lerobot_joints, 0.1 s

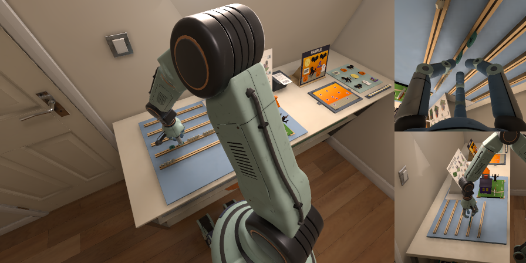R joints -15 28 110 -20 38 31, 431 81 81, 0 -18 -98, 100 0 0, 21, tips 0 -18 146, 16 10 146, -16 9 146. Torso joints 271. Base. Camera 38 178 709, 51 -26 -82, -45 -89 0
{"j1.pos": -15.4, "j2.pos": 28.5, "j3.pos": 110.0, "j4.pos": -19.6, "j5.pos": 38.2, "j6.pos": 31.4, "grip.pos": 15, "thumb_x.pos": 0.0, "thumb_y.pos": -18.1, "thumb_z.pos": 146.5, "index_x.pos": 16.2, "index_y.pos": 9.6, "index_z.pos": 146.4, "middle_x.pos": -15.9, "middle_y.pos": 9.1, "middle_z.pos": 146.5, "t1.pos": 270.7, "forward.pos": 0.0, "left.pos": 0.0, "turn_left.pos": 0.0}

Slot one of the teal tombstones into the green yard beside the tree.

{"j1.pos": -15.2, "j2.pos": 29.1, "j3.pos": 110.2, "j4.pos": -19.5, "j5.pos": 37.2, "j6.pos": 31.3, "grip.pos": 15, "thumb_x.pos": 0.0, "thumb_y.pos": -18.5, "thumb_z.pos": 147.2, "index_x.pos": 16.8, "index_y.pos": 9.3, "index_z.pos": 146.6, "middle_x.pos": -15.3, "middle_y.pos": 8.8, "middle_z.pos": 146.0, "t1.pos": 270.7, "forward.pos": 0.0, "left.pos": 0.0, "turn_left.pos": 0.0}
